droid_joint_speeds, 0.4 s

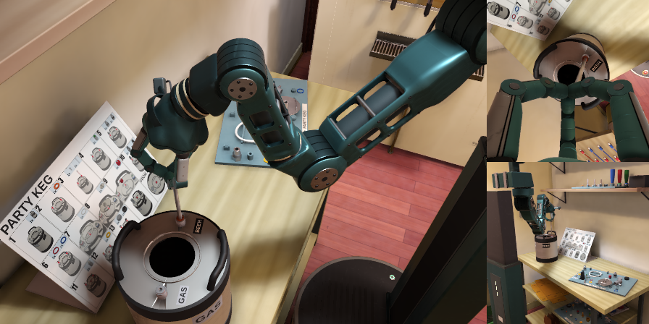R joints -32 44 113 -18 -104 -165, 537 241 1173, 22 11 -97, -97 -8 -23, 0, tips 0 -8 137, 6 4 138, -7 4 138. Torso joints 743. Base. Camera 321 665 1705, 14 -67 -73, -98 -20 0

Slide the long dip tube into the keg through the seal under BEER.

[0.01, -0.22, -0.07, 0.02, 0.22, 0.09, 1.00, 0.000, 0.000, 0.000, 0.000, 0.000, 0.000, 0.000, 0.000, 0.000, 0.000, 0.000, 0.000, 0.000]
